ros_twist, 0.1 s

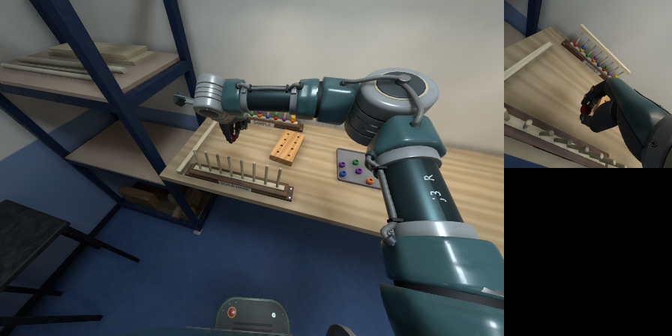R 585 94 1049, 1 -2 -100, 97 -24 1, 14, tips 15 32 124, 24 61 125, 6 62 125, -10 43 56, -22 42 51. Base. Camera 132 3 1419, 65 3 -76, 5 -100 0

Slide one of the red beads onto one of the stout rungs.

twist: {linear: {x: -0.035, y: 0.238, z: -0.015}, angular: {x: 0.00, y: 0.00, z: 0.00}}
gripper: {position: 0.000}
thumb: {thumb_x: 0.000, thumb_y: 0.000, thumb_z: 0.000}
index: {index_x: 0.000, index_y: 0.000, index_z: 0.000}
middle: {middle_x: 0.000, middle_y: 0.000, middle_z: 0.000}
ring: {ring_x: 0.000, ring_y: 0.000, ring_z: 0.000}
little: {little_x: 0.000, little_y: 0.000, little_z: 0.000}
cmd_vel: {linear: {x: 0.000, y: 0.000}, angular: {z: 0.00}}
